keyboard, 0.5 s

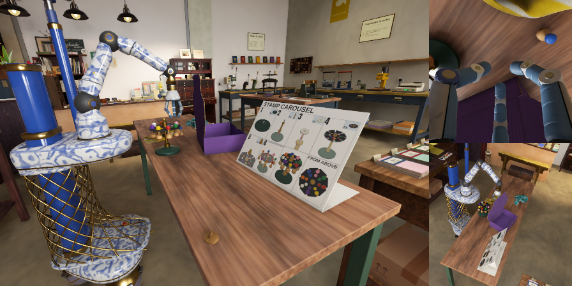R -253 209 1196, 0 100 -1, 74 1 67, 32, tips 0 -24 147, 21 12 147, -21 12 147. Base. Camera 1191, -1 32 95, 100 4 0

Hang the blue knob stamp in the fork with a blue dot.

> d4 f52 w96 q4 x1
